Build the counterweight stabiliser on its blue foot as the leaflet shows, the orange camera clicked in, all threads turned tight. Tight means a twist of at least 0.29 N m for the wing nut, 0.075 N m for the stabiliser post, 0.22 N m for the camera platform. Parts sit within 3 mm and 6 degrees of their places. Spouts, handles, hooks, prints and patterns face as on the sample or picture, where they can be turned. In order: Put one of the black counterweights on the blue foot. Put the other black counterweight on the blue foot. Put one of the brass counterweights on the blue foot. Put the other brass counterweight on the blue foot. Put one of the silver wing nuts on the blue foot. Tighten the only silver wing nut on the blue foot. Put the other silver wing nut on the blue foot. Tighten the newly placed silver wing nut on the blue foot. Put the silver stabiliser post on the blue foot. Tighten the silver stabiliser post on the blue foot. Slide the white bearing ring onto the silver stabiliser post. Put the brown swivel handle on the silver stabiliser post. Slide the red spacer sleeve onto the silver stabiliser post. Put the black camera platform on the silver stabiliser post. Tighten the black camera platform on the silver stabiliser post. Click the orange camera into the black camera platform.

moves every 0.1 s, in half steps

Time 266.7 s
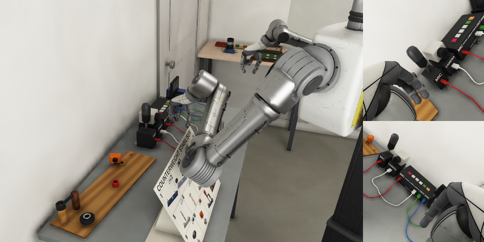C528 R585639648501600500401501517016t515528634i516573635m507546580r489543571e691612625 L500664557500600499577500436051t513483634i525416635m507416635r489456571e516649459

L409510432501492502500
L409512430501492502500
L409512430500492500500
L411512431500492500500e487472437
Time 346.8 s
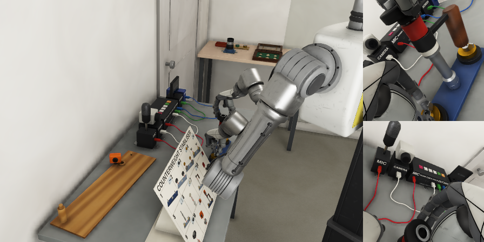C528 R549670586500600500433500574043t513519634i525579635m506578635r488547560e644647599 L541706568501600501561500421002t516463635i520438636m507452568r489454560e534659462

Rt499515498 Lt503477492
Rt500507499i500496499m500496499 Lt503477492
R499500496500498500500t500500499i500501500m500500501 L501518496t503477492
R499500496500492500500t500499500m500501500 Lt503477492
R499500498500486500500 Lt503477492
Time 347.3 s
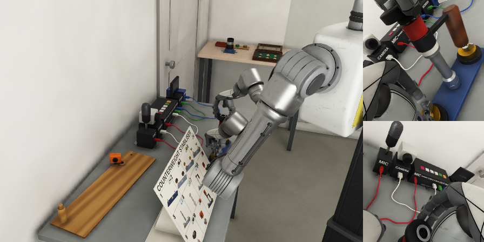C528 R548671586500600500430500572047t513517634i525580635m506580636r488547560e644646599 L541706567501600501561500421001t516463635i520438636m507452568r489454560e534659462

R499498498500460500500t500499500i500501500m500501499e525474540 Lt503477492
R499500498500428500500t500499500i500501500m500501500 Lt503477492
R502500499500406500500t499495500i500506500m500506500r500499501 Lt503478492
R502498499498398501500i500506500m500508500r500498505e546414586 Lt503478492
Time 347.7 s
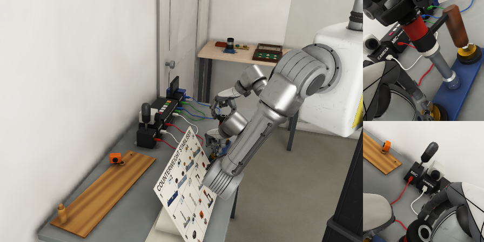C528 R548671585500600501404500527054t513514634i525584635m506584636r488546561e651638610 L541706567501600501561500421001t516463635i520438636m507452568r489454560e534660462

R500496500498396501500t500498500m500505500r501497507 Lt503477492
R500498500498396501500t500501500r501498507 Lt503477492
R499498498498398501500r500499506 Lt503477492
R500496500498398501500r500500504 L499520496t503478492
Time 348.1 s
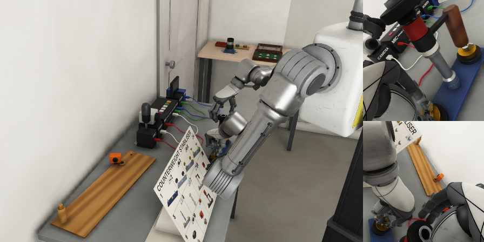C528 R548671585500600502411501455057t513514634i525587635m506587636r489544570e652616626 L541706567501600501561500421001t516463635i520438636m507452568r489454560e534659461

R501496502497398499500r500500502e437388539 Lt503477492
R501498502497398499500 Lt503477492
R499496498497398499500 Lt503477492
R499496498497398499500 Lt503477492
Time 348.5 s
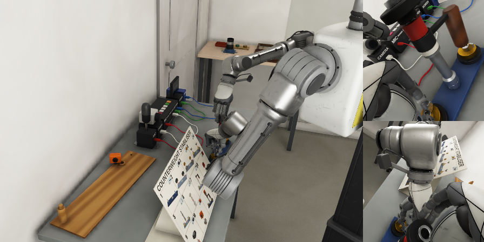C528 R549671585499600501464501407057t513514634i525587635m506587636r489544571e639599631 L541706567501600501561500421001t516463635i520438636m507452568r489454560e534659462

R499496498497396499500 Lt503477492
R501496497499396498500 Lt503477492
R501496497501396497500 Lt503477492
R502498499501396497500 Lt503477492
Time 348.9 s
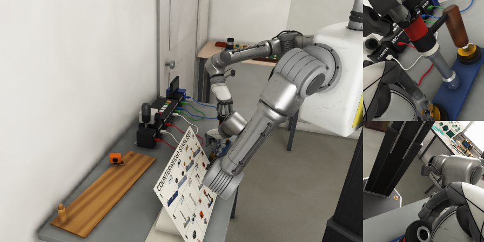C528 R549670585498600500536501407057t513514634i525587635m506587636r489544571e621598624 L541706567501600501561500421001t516463635i520438636m507452568r489454560e534659462

R500500500501396497500e409484451 Lt503477492
R500500500501396497500 Lt503477492
R500498500501422497500 Lt503477492
R502498499501462497500 Lt503477492
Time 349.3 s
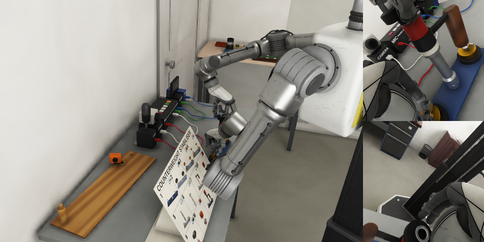C528 R549671585499600499583500445057t513514634i525587635m506587636r489544571e606596616 L541706567501600501561500421001t516463635i520438636m507452568r489454560e534659462

Lt503477492
Lt503477492
Lt503477492
Lt503477492
R500500500 Lt503477492
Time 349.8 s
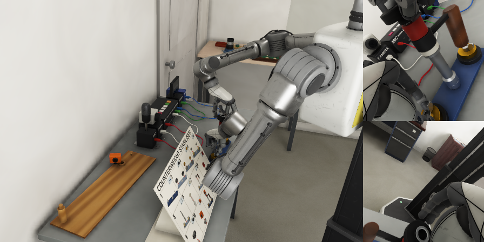C528 R549670585500600500584500446057t513514634i525587635m506587636r489544571e605595615 L541706567501600501561500421001t516463635i520438636m507452568r489454560e534659462

R498502501 Lt503477492
Lt503477492
Lt503477492
Lt503477492
Lt503477492
Rt500502500i500498500m500498500 Lt503477492
R503498501t501506500i500494500m500494500 Lt503477492
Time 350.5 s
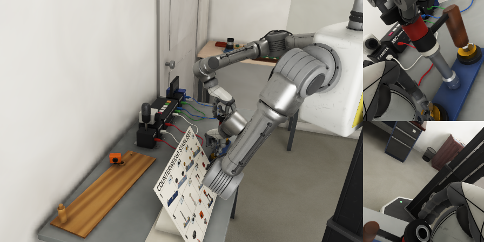C528 R549671585500600500584500446055t513515634i525586635m506586636r489544571e605596615 L541706567501600501561500421001t516463635i520438636m507452568r489454560e534659462

R503496501500504500500t501509500i500491500m500491500 Lt503477492
R502496499500516500500t500499500i500495500m501495500 Lt503477492
R502498499500534500500t500499500i500495500m501495500 Lt503477492
R502500499500566500500t500504500i500499500m500499500e543504529 Lt503477492
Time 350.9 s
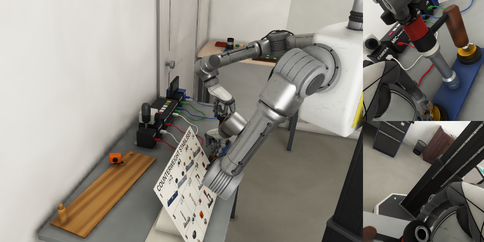C528 R549670585500600501573501432047t513515634i526579636m507578636r489544571e607596616 L541706567501600501561500421001t516463635i520438636m507452568r489454560e534659462

R503500501501596502500t501512499i500496500m500496499r500500498 Lt503477492
R501500502498612501500t501518498i499494499m499494498r500500497 Lt503477492
R501500502498614501500t501518497i499493498r500500497e601512548 Lt503477492
R503500501499614503500t501519497i499491498m500491498r500500497 Lt503477492
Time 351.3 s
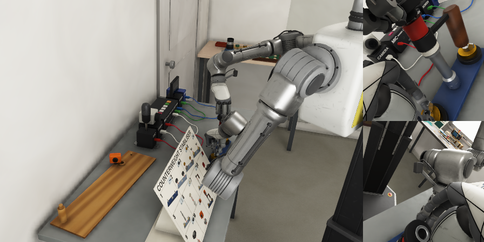C528 R548670585500600502504502400043t513518634i525578635m506578635r489544568e623598625 L541706568501600501561500421001t516463635i520438636m507452568r489454560e534660461

R503500501499614503500t501518497r500500497 Lt503477492
R503500501499614503500t501518497r500500497 Lt503477492
R502502499499610503500t501518497r500501497e593530515 Lt503477492
R504500499497608503500t501517497m500491497r500501497e590574493 Lt503477492
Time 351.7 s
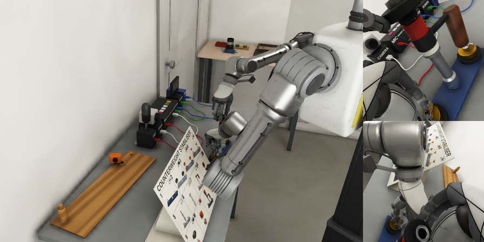C528 R548670585501600501431502428043t513518634i526578635m507578636r489544564e642601631 L541706568501600501561500421001t516463635i520438636m507452568r489454560e534659461

R503500497497608503500t501517497r500501497 Lt503477492
R503500497499612503500t501517497 Lt503477492
R501500497501612502500t500517497r500501498e534630428 Lt503477492
R499500498501614502500t500517497 Lt503477492
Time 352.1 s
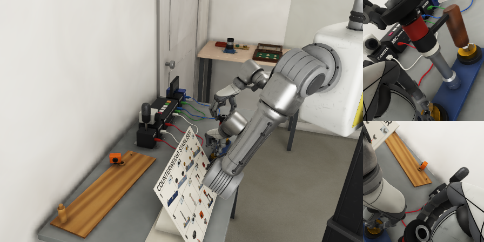C528 R548670586500600499400500498043t513519634i526578635m507578635r489545561e654623622 L541706568501600501561500421001t516463635i520438636m507452568r489454560e534659461

R499500498503616501500t500517497r500501499 Lt503477492
R501500497503616501500t500517497e451592411 Lt503477492
R501500496503610501500t500517497e434564422 Lt503477492
R501500496502574499500t500517497 Lt503477492
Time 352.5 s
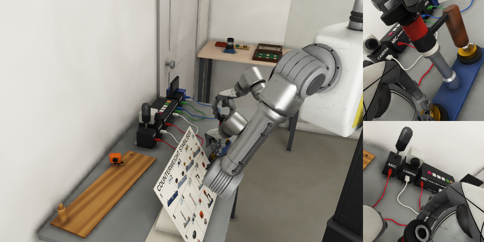C528 R549670586499600499428500570043t513519634i526578635m507578635r489546560e647642605 L541706568501600501561500421001t516463635i520438636m507452568r489454560e534660462

Rt500517497 Lt503477492
R499498496502506499500t500517497 Lt503477492
Rt500517497 Lt503477492
R500500500500500500500t500517497 Lt503477492
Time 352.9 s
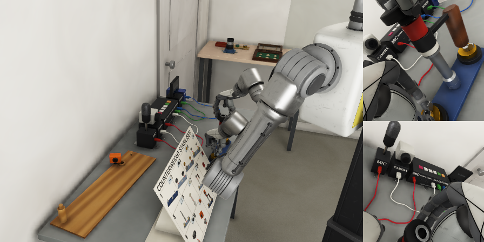C528 R549670586499600500433500574043t513519634i526578636m507578636r489546560e644644602 L541706568501600500561500421001t516463635i520438636m507452568r489454560e534659462

Rt500517497 Lt503477492
Rt500517497 Lt503477492
Rt500517497 Lt503477492
R500500500t500517497 Lt503477492
Rt500517497 Lt503477492
Rt499517497 Lt503477492
Rt499517497 Lt503477492
Rt499517497 Lt503477492
R499500498t500509499i499495499m500496499 Lt503477492
R499498496t500501500i500499500m500499500 Lt503477492
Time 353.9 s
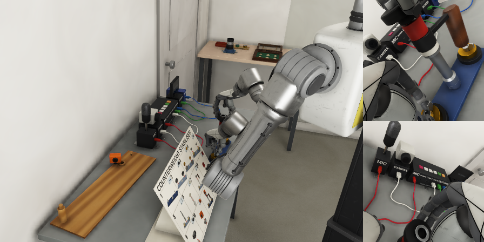C528 R549671586499600500433500574043t513519634i526578635m507578635r489546560e644644602 L541706568501600501561500421001t516463635i520438636m507452568r489454560e534659462

R499498496502494499500t500499500i500501500m500501500 Lt503477492
R499500496502486499500 Lt503477492
R499500496500464500500t500499500i500501500m500501500 Lt503477492
R499500498500430500500t500499500i500501500 Lt503477492
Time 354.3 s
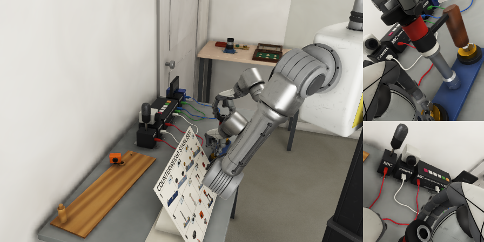C528 R548670585500600500424499565047t513517634i526580636m507580636r489546560e646643605 L541706568501600501561500421001t516463635i520438636m507452568r489454560e534659462

R500500500500406500500t499495500i500505500m500504500r500500501e552430580 Lt503477492
R502498499500398500500i500507500m500508499r500498505 Lt502477492
R502498499498398501500t500497500m500507499r500499506 Lt503477492
R500498500498398501500t500501500m500503500r500499506 Lt503477492
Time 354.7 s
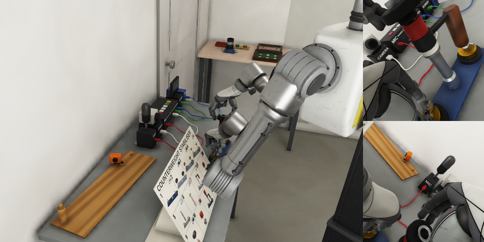C528 R548671585500600502400500501058t512513634i526587636m507587635r489545565e654627620 L541706568501600501561500421001t516463635i520438636m507452568r489454560e534659462

R500498500498398501500r500499506 Lt503477492
R500496500497396499500m500499500 Lt503477492
R500496500497398499500r500499503 Lt503477492
R499496503497400499500e423412516 Lt503477492
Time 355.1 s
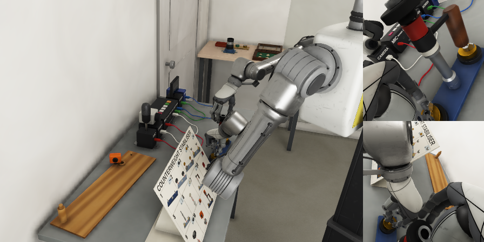C528 R549671585500600502425501433057t513514634i526587636m507587635r489544571e646602632 L541706568501600501561500421001t516463635i520438636m507452568r489454560e534659462

R500496500497398499500 Lt503477492
R501494496497396499500 Lt503477492
R499496496497396499500 Lt503477492
R499498498499396498500 Lt503477492
